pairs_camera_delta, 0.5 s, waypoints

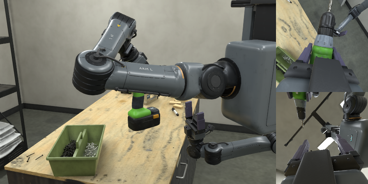R 236 74 1161, -13 -88 -45, 30 40 -87, 94. L 40 -48 1122, 52 66 54, 55 23 -80, 65. Base. Camera 712, -1 -96 -29

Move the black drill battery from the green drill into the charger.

R: position x=+3 y=-28 z=-25 rotation rx=-7.4 ry=+3.8 rz=+7.6 | L: position x=+140 y=-128 z=-61 rotation rx=+0.6 ry=+19.1 rz=+6.1 grip=-10
